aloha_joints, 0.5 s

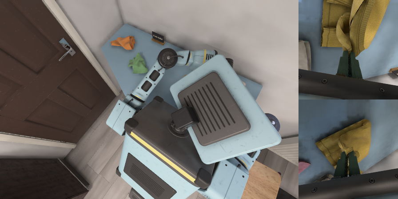R joints 115 16 -78 125 61 -86 111, 418 58 907, 38 38 -85, 1 91 41, 5. L joints 143 1 -113 72 106 -98 64, 553 54 909, 1 41 -91, 0 91 41, 4. Torso joints 323. Base. Camera 7 -20 1746, 25 30 -92, 58 -81 -10
[2.492, 0.010, -1.974, 1.255, 1.852, -1.706, 1.123, 0.03, 2.011, 0.280, -1.365, 2.178, 1.068, -1.508, 1.936, 0.05, 0.323, 0.000, 0.000, 0.000]

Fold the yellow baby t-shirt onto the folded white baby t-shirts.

[2.442, -0.091, -2.022, 1.166, 1.816, -1.748, 1.130, 0.04, 1.912, 0.376, -1.380, 2.250, 0.954, -1.403, 1.940, 0.05, 0.323, 0.000, 0.000, 0.000]
